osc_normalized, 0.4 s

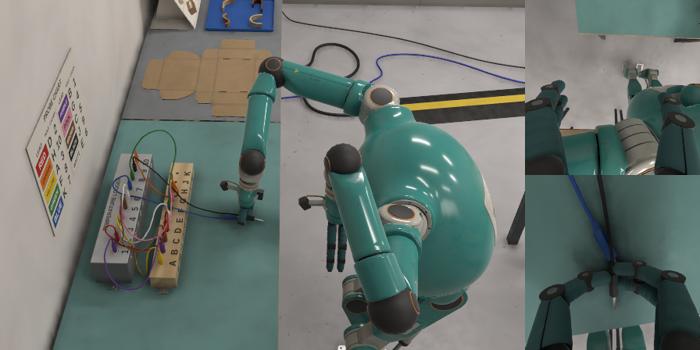R 455 -83 4, 12 -2 -99, -15 -99 0, 4, tips 0 -11 128, 12 9 129, -12 12 130. L 224 291 350, 0 -1 -100, 0 -100 1, 126, tips 0 75 145, 12 -74 147, -12 -74 147. Base. Camera 344 1255 1449, 3 -73 -69, -100 -4 0

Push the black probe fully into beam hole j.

[0.011, -0.003, 0.071, 0.000, -0.002, 0.028, 1.00, 0.000, 0.000, 0.000, 0.000, 0.000, 0.000, 0.000, 0.000, 0.000, 0.000, 0.000, 0.000, 0.000, 0.000, 0.000, -1.00, 0.000, 0.000, 0.000, 0.000, 0.000, 0.000, 0.000, 0.000, 0.000, 0.000, 0.000, 0.000]
